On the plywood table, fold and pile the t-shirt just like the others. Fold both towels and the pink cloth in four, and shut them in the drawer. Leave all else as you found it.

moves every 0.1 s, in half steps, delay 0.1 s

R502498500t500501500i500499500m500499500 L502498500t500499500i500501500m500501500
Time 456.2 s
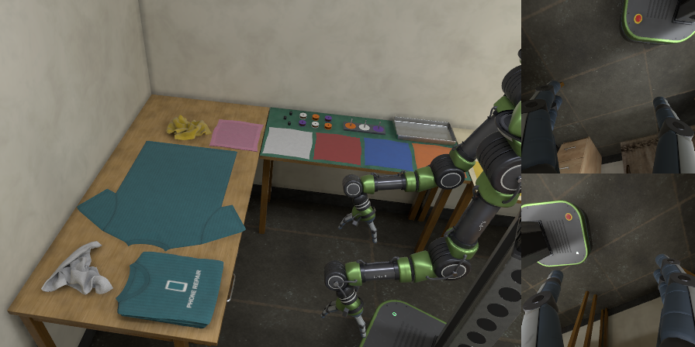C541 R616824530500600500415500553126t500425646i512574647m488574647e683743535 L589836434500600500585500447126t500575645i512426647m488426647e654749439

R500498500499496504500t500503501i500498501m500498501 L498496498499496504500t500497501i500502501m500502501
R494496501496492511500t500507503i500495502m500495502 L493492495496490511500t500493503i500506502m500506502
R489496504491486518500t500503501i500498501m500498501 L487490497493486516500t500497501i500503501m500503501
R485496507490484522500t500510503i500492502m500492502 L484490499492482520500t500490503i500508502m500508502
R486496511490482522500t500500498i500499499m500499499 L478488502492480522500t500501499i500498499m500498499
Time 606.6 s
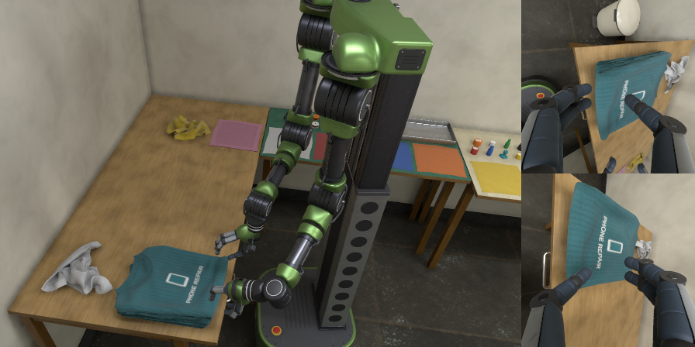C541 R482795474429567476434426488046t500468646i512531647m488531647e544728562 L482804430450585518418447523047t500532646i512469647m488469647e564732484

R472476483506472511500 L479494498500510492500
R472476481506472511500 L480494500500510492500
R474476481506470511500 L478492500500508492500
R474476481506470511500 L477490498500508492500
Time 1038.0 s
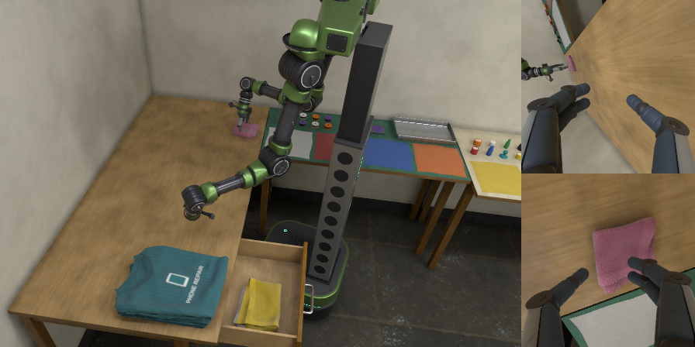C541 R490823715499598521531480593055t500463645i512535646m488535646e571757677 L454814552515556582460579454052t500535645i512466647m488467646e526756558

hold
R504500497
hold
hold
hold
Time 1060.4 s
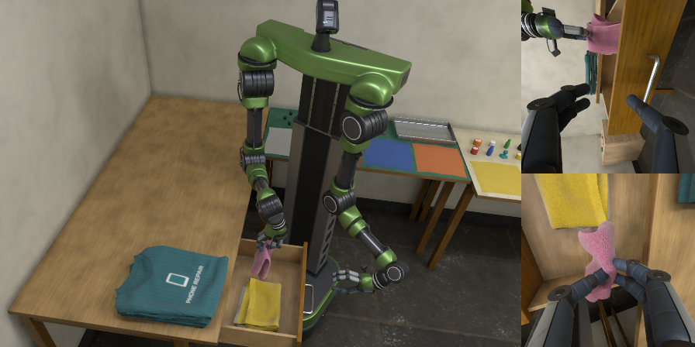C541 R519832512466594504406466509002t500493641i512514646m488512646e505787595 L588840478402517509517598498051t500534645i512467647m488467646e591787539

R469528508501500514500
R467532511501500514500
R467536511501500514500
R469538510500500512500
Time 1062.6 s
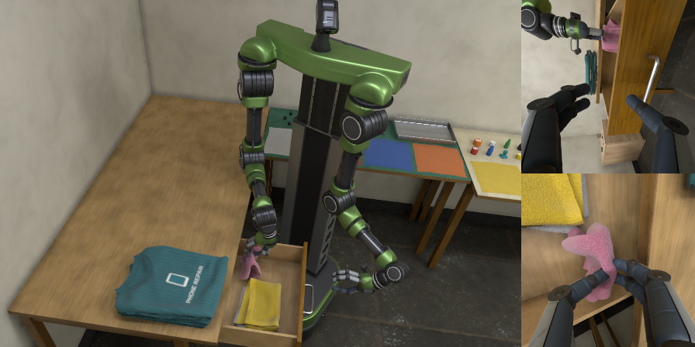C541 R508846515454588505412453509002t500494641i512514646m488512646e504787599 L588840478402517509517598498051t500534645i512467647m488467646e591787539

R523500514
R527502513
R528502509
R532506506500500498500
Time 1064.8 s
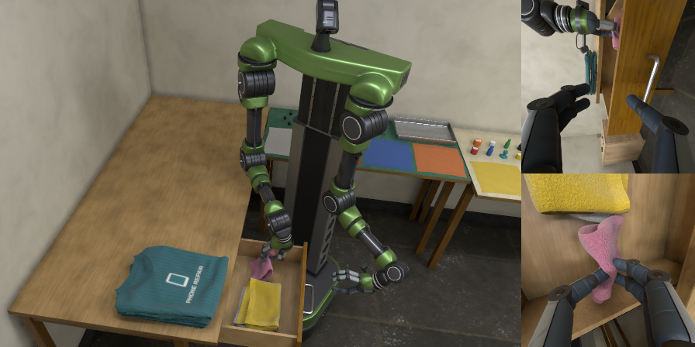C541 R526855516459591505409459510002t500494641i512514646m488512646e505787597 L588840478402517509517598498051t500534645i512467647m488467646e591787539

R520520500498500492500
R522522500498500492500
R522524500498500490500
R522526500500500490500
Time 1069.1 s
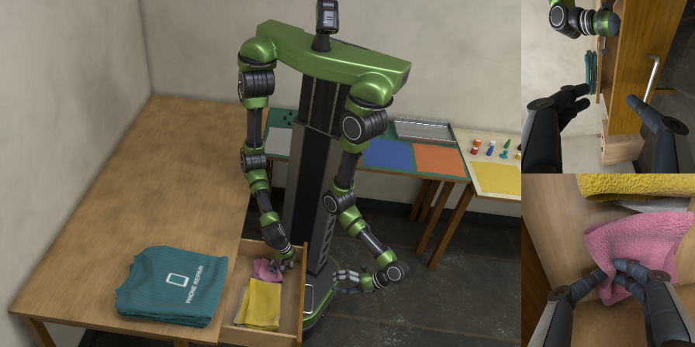C541 R537873515486599502401486510007t500489643i512515646m488513646e505787594 L588840478402517509517598498051t500534645i512467647m488467646e591787539

R505498503498500492500t500488502i500507500m500509501
R504498501t500494501i500507501m500509501
R504498501499500494500t500496500i500508501m500510501
R504496501498500492500t500497500i500508501m500510501
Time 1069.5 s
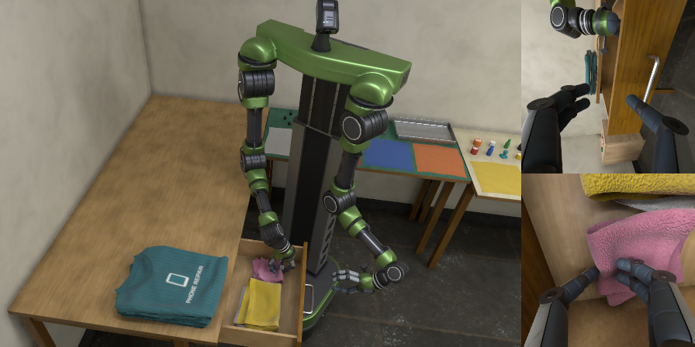C541 R538872515490600501401490510027t500477646i512521646m488521646e505787595 L588840478402517509517598498051t500534645i512467647m488467646e591787539

R504496501498500492500t500497500i500507500m500509500
R504494501500500492500i500505500
R502488502
R500478502
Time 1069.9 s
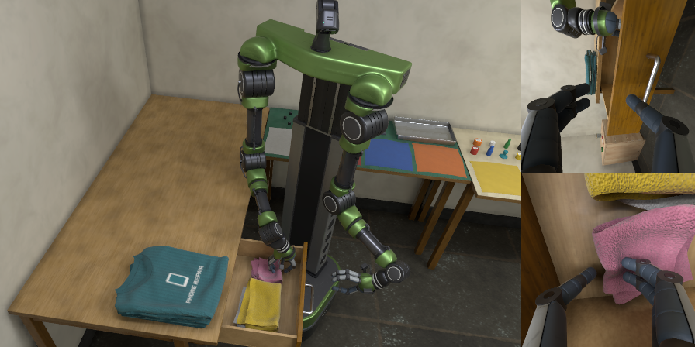C541 R539872515494600501401494510037t500474646i512528647m488529646e505787596 L588840478402517509517598498051t500534645i512467647m488467646e591787539

R498468502i500499500m500498500
R498458500i500497500m500496500
R495452503i500496500m500495500
R492446502
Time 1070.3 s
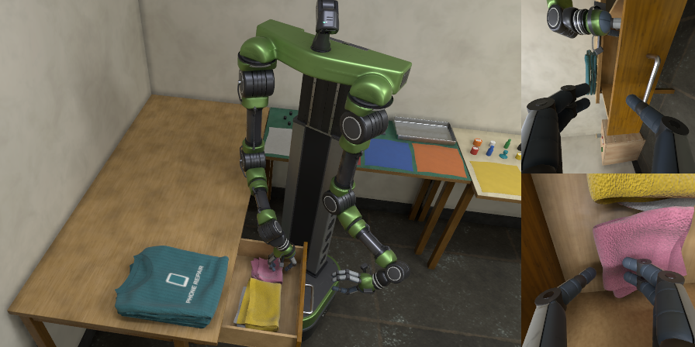C541 R539867515495600501401495511036t500474646i512527647m488528646e504787597 L588840478402517509517598498051t500534645i512467647m488467646e591787539

R491442504
R488438502
R485438505
R483438506
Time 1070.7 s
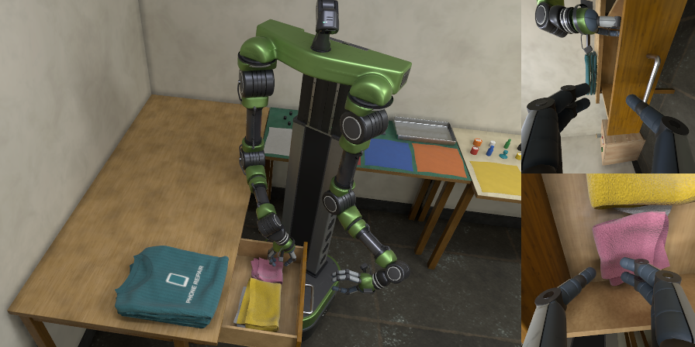C541 R537857515495600501401495511034t500474646i512525647m488525646e504787600 L588840478402517509517598498051t500534645i512467647m488467646e591787539

R479442508
R479444506
R477448507
R479452506
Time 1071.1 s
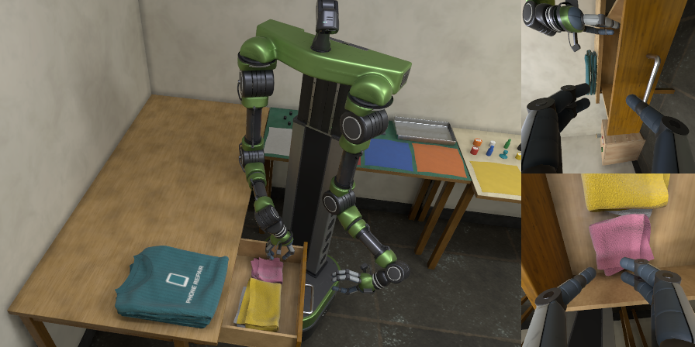C541 R534848516495600501401495510034t500474646i512525647m488525646e504787602 L588840478402517509517598498051t500534645i512467647m488467646e591787539

R481458508
R483466507
hold
R493488504
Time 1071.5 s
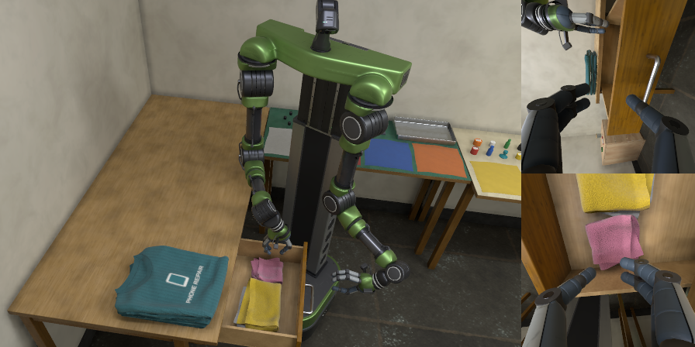C541 R531841517495600501401495511034t500474646i512525647m488525646e504787604 L588840478402517509517598498051t500534645i512467647m488467646e591787539

hold
hold
hold
R501506504498500502500
R501514506499500504500
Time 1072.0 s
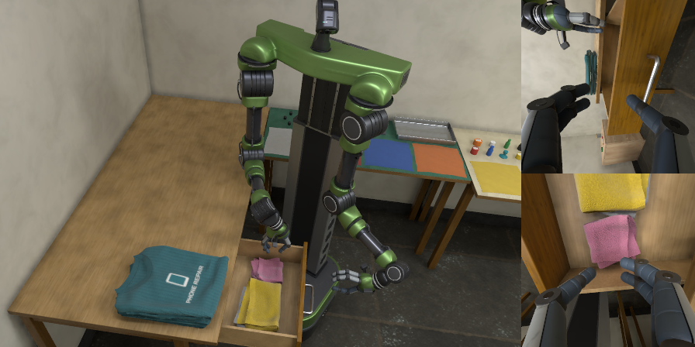C541 R530840517495600501401495511034t500474646i512525647m488525646e504787604 L588840478402517509517598498051t500534645i512467647m488467646e591787539

R502522508499500506500
R500528510500500510500
R500534510502500512500
R502538512502500512500
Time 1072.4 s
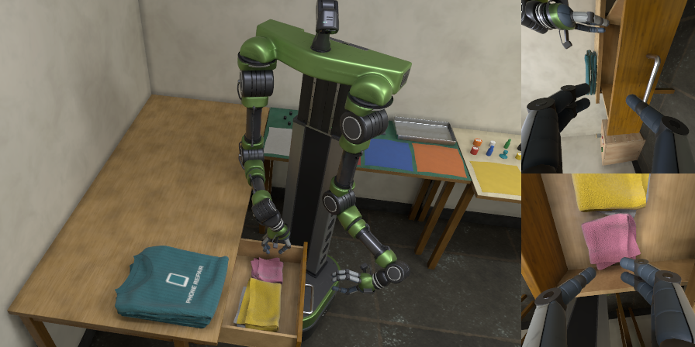C541 R530844518491600501401491511034t500474646i512525647m488525646e503787604 L588840478402517509517598498051t500534645i512467647m488467646e591787539

R502540512500500512500
R502542512501500514500
R502544510501500514500
R502546508501500514500
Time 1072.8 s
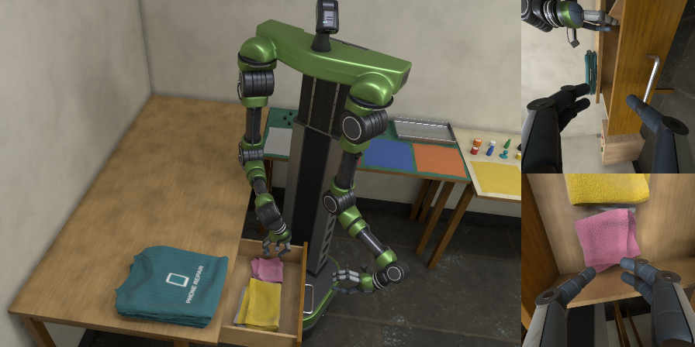C541 R531851520484599502402484510034t500474646i512525647m488525646e503787604 L588840478402517509517598498051t500534645i512467647m488467646e591787539

R502548508501498514500
R501546506501500514500
R501544506500500512500
R501542504500500508500
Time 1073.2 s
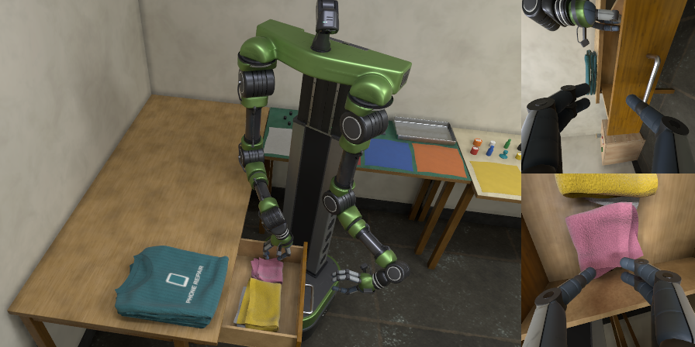C541 R531858521476597503404476510034t500474646i512525647m488525646e503787602 L588840478402517509517598498051t500534645i512467647m488467646e591787539

R500540502
R500536502
R500530502
R498524502500500500500
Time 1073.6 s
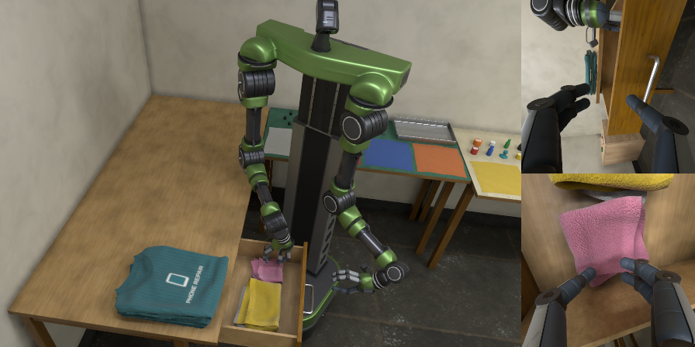C541 R531864521473596503404473510034t500474646i512525647m488525646e503787601 L588840478402517509517598498051t500534645i512467647m488467646e591787539

hold
R500508500
hold
R500500502
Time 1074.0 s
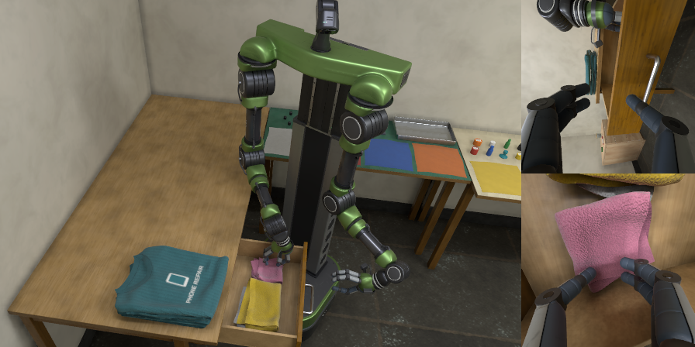C541 R531867521473596503404473510034t500474646i512525647m488525646e504787600 L588840478402517509517598498051t500534645i512467647m488467646e591787539

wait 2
R496500503
R494500501
R492502502
R490502500
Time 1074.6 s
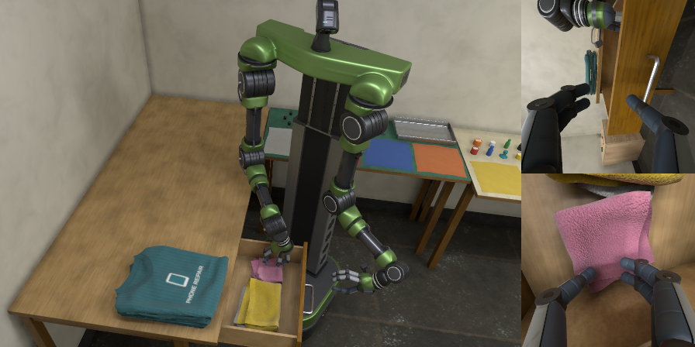C541 R530868521473596503404473510034t500474646i512525647m488525646e503787601 L588840478402517509517598498051t500534645i512467647m488467646e591787539

R488502500
R488500500
R486500503
R486500501
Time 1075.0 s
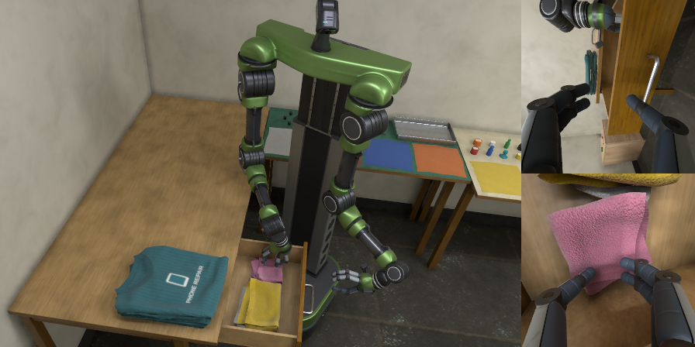C541 R528868521473596503404473510034t500474646i512525647m488525646e503787601 L588840478402517509517598498051t500534645i512467647m488467646e591787539

R486502501
R488502500
R490502502
R492500502
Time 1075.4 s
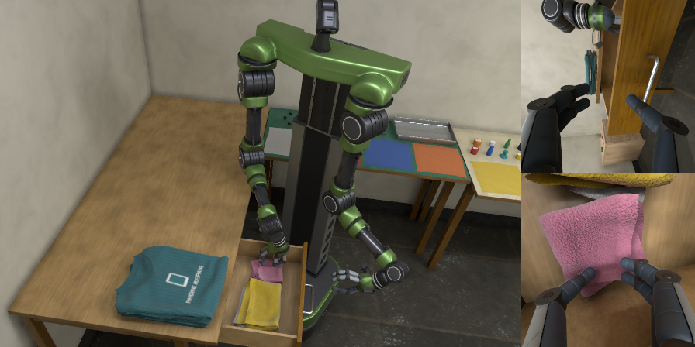C541 R526868521473596503404473510034t500474646i512525647m488525646e503787601 L588840478402517509517598498051t500534645i512467647m488467646e591787539

R494500501
hold
hold
hold
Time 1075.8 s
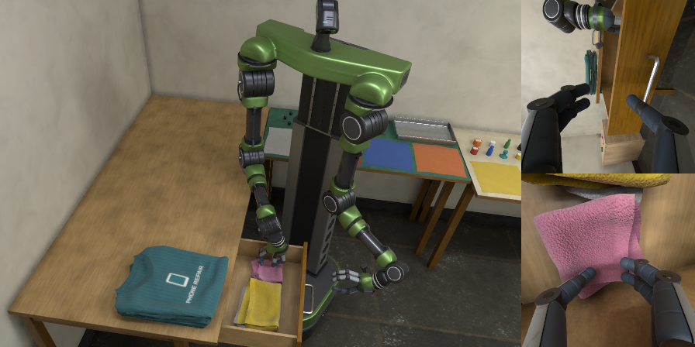C541 R525868521473596503404473510034t500474646i512525647m488525646e503787601 L588840478402517509517598498051t500534645i512467647m488467646e591787539

R500502502
R500506502
R500508502
R498508500
R496506501
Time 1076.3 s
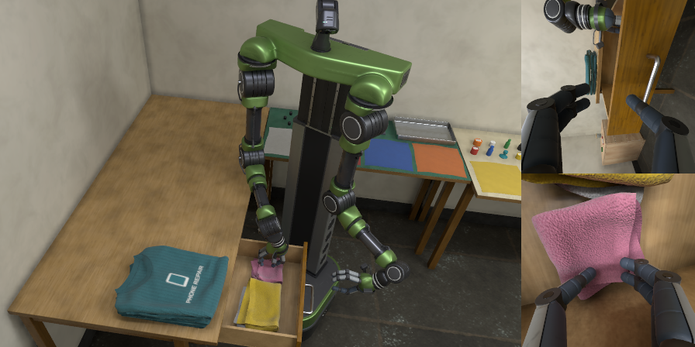C541 R525869521473596503404473510034t500474646i512525647m488525646e504787601 L588840478402517509517598498051t500534645i512467647m488467646e591787539

R494504501
R492504502
R490502502
R488502502
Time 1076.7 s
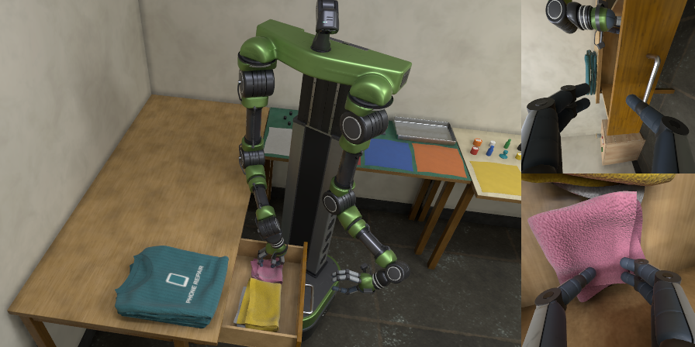C541 R525870521473596503404473510034t500474646i512525647m488525646e504787601 L588840478402517509517598498051t500534645i512467647m488467646e591787539

R486500503
R484500503
R484500503
R484500503
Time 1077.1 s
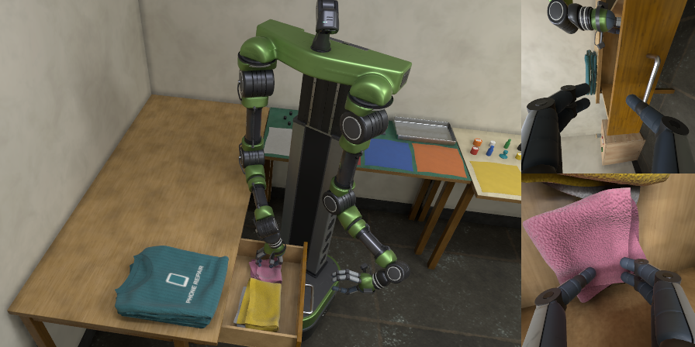C541 R522870521473596503404473510034t500474646i512525647m488525646e504787602 L588840478402517509517598498051t500534645i512467647m488467646e591787539

R488500502t500500499
R492500502
hold
hold
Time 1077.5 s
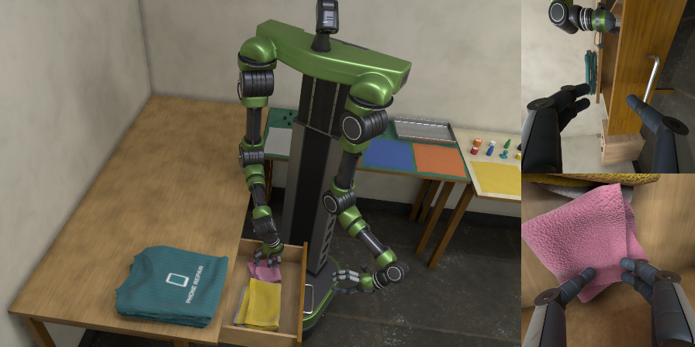C541 R521870521473596503404473510034t500474645i512525647m488525646e504787602 L588840478402517509517598498051t500534645i512467647m488467646e591787539

hold
R498490502t500500501
R498480502
R500470502
R500462502i500501500
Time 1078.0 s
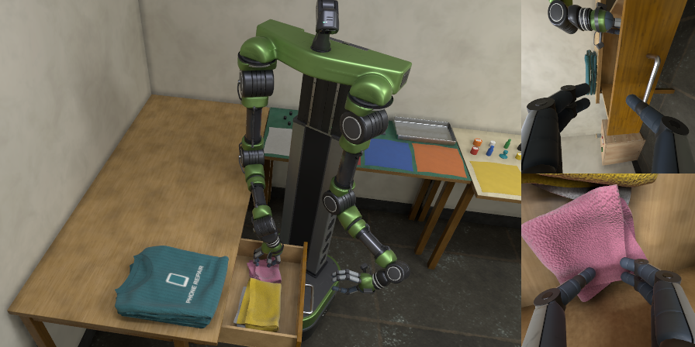C541 R521869521473596503404473510035t500473646i512525647m488525646e503787603 L588840478402517509517598498051t500534645i512467647m488467646e591787539

R502454500
R504448499500500498500t500498500i500502500m500502500
R504444499499500494500
R504440499500500490500t500497500i500503500m500503500
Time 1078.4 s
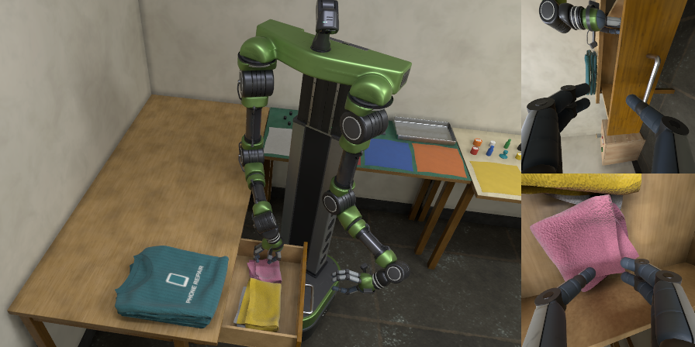C541 R521861521474596503404473510036t500473646i512526647m488526646e503787605 L588840478402517509517598498051t500534645i512467647m488467646e591787539

R506438499500500488500
R505438497500500488500t500496500i500504500m500504500
R507438496500500488500t500497500m500503500
R507438494500500488500t500497500i500503500m500503500
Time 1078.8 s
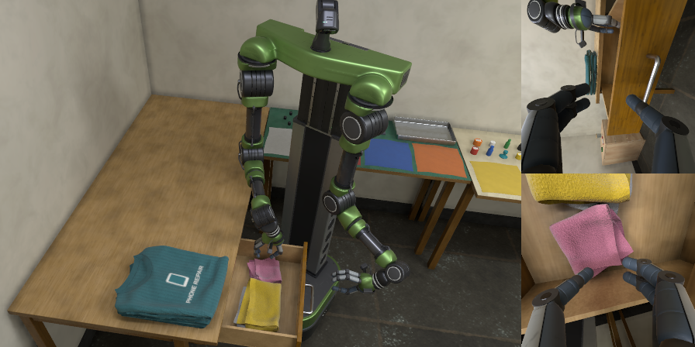C541 R522852520480598502403480510043t500469646i512530647m488530647e503787606 L588840478402517509517598498051t500534645i512467647m488467646e591787539

R509440494500500488500m500502500
R509444492498500488500t500497500i500503500m500503500
R509448492498500490500
R509454494498500490500t500498500m500502500
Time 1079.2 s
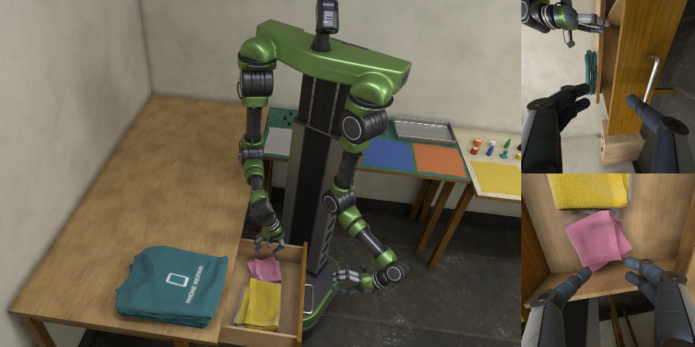C541 R524842519487599501401487510049t500466646i512533647m488532646e504787606 L588840478402517509517598498051t500534645i512467647m488467646e591787539

R509460494500500492500
R507466496501500494500i500501500m500501500
R504478497
R502488500500500498500
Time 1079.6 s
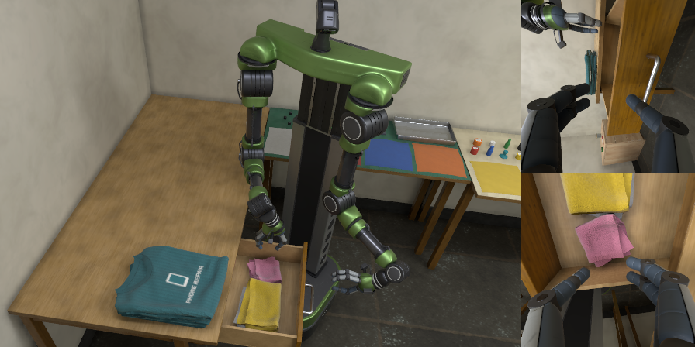C541 R525836518491600501401491510051t500465646i512534647m488534646e504787604 L588840478402517509517598498051t500534645i512467647m488467646e591787539

hold
hold
hold
R497496505t500498500i500502500m500502500 L500504502
R494494509500502498500t500496500i500504500m500504500 L500512502
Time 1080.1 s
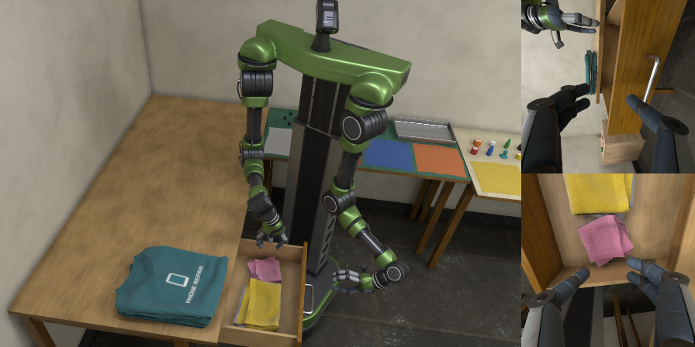C541 R525835518492600501401491510052t500465646i512534647m488534646e504787604 L588840478402517509517598498051t500534645i512467647m488467646e591787539

R491492516500504498500 L500518500500500502500
R488492521500504498500t500496500i500503500m500504500 L500522500
R486490523500504498500i500503500 L498526500500500502500
R484488524500504498500t500497500i500504500m500503500 L498530500500500502500
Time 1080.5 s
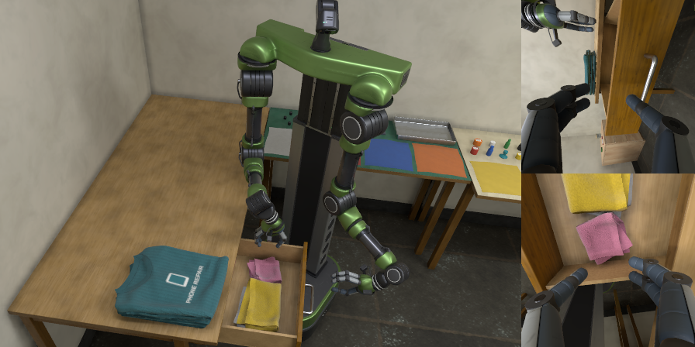C541 R524834520493600501401493512060t500461646i512538647m488538646e504786607 L588843478402516509516599498051t500534645i512467647m488467646e592787538

R483486526500506498500i500503500 L498534500501500504500
R481484528500506498500t500497500i500503500m500504500 L498534500
R480484531500506498500m500503500 L498536500499500504500
R480484533499506496500t500496500i500503500m500504500 L498536500
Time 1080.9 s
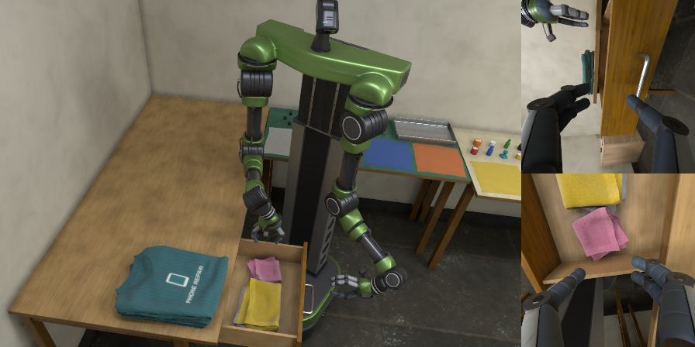C541 R521832524494600501401494515066t500458646i512541647m488541646e504786612 L588848477401514509514599499051t500534645i512467647m488467646e594787535

R479484535499506496500 L498538500
R478484533499506496500t500496500i500504500m500503500 L498538500500500502500
R478484533500506498500t500498500 L496538501501502504500
R478484533500508498500t500497500i500504500m500503500 L496538501
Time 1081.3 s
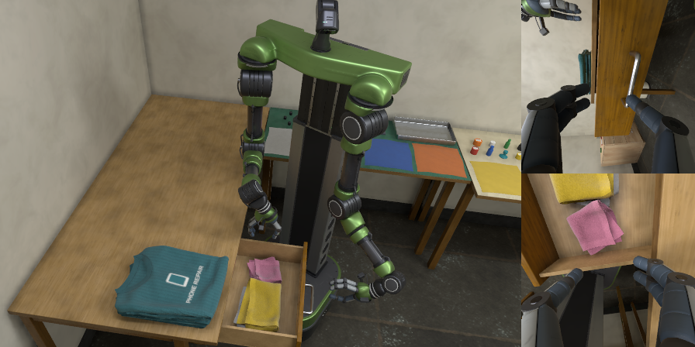C541 R517829529496600501402496518074t500454646i512545647m488545646e505785618 L588855477401512509512599499051t500534645i512467647m488467646e596787532

R478484533500508498500 L496536501
R478482533500506498500t500497500i500503500m500504500 L495534503500500502500
R478484533500506498500 L490532502
R480484531500506498500t500497500i500503500m500504500 L486530503
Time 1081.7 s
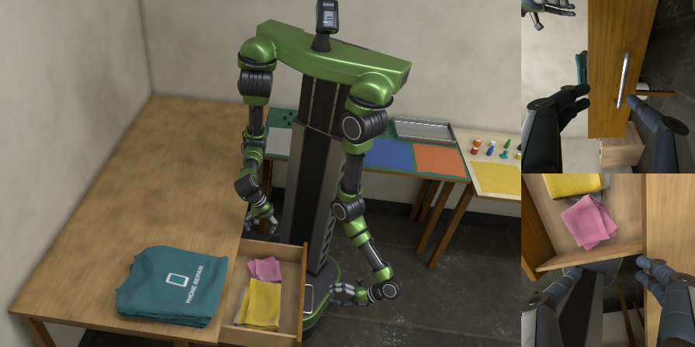C541 R514826534498600501402497522080t500451646i512548647m488548647e508783623 L587860477401510510510599499051t500534645i512467647m488467646e599787528

R482486530499506496500t500497500 L484528503
R483486528t500496500i500504500m500503500 L482526504
R485488526500504498500 L482524504
R484488524500504498500t500497500i500504500m500503500 L480522502
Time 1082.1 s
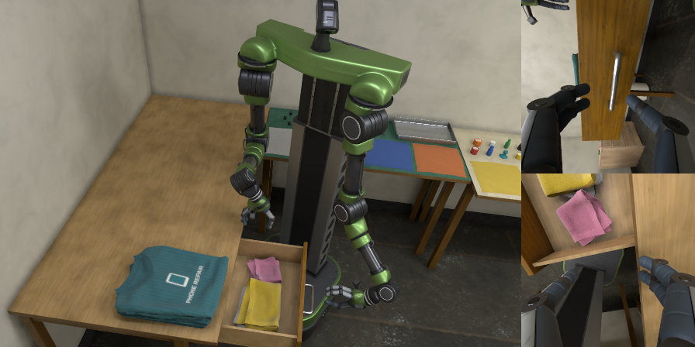C541 R511824538499600500403499525086t500448646i512551647m488551647e510782626 L585865477401510510510599499051t500534645i512467647m488467646e600787526

R486490519500504498500 L482518502
R489492517 L486514503
L490508502
R497496507500502500500
